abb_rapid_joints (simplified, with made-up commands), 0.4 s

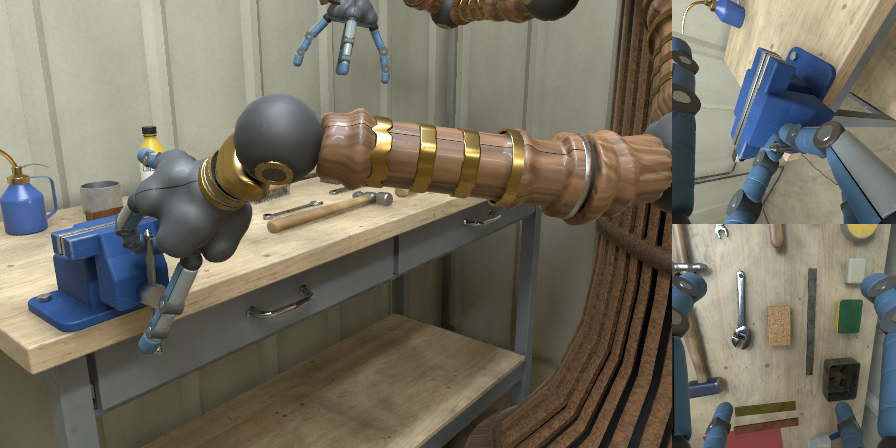R joints 78 87 -70 130 -88 98 -38, 548 -370 286, 22 4 -98, 0 -100 -4, 195, tips 0 -110 179, 109 0 179, 0 109 179, -109 0 179. L joints 71 57 -71 79 98 -58 14, 833 462 109, 62 -58 -52, -78 -53 -33, 0, tips 0 6 177, 123 0 175, 0 -6 177, -122 0 175. Torso joints 368. Camera 626 1183 334, -3 -96 -28, -100 4 -3
T_ROB_R: MoveAbsJ [77.7,87.0,-70.2,129.8,-88.3,97.6,-38.3], v10, fine, tool0;
T_ROB_R: g_MoveTo 195.4;
T_ROB_R: Set_thumb [0.0,-109.6,178.9];
T_ROB_R: Set_index [109.4,0.0,179.0];
T_ROB_R: Set_middle [0.0,109.4,179.0];
T_ROB_R: Set_ring [-109.4,0.0,179.0];
T_ROB_L: MoveAbsJ [71.1,57.4,-71.5,79.2,98.0,-58.0,13.6], v10, fine, tool0;
T_ROB_L: g_MoveTo 0.0;
T_ROB_L: Set_thumb [0.0,6.5,177.4];
T_ROB_L: Set_index [123.1,0.0,174.7];
T_ROB_L: Set_middle [0.1,-6.5,177.3];
T_ROB_L: Set_ring [-122.1,0.0,174.8];
Set_torso [367.7];

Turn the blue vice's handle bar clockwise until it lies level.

T_ROB_R: MoveAbsJ [77.8,87.1,-70.2,129.9,-88.3,97.6,-38.3], v10, fine, tool0;
T_ROB_L: MoveAbsJ [73.5,55.8,-72.3,83.2,95.1,-56.2,11.7], v40, fine, tool0;
T_ROB_L: Set_thumb [0.0,-2.0,171.8];
T_ROB_L: Set_index [129.1,0.0,170.2];
T_ROB_L: Set_middle [-0.5,7.8,168.1];
T_ROB_L: Set_ring [-122.0,0.0,174.9];
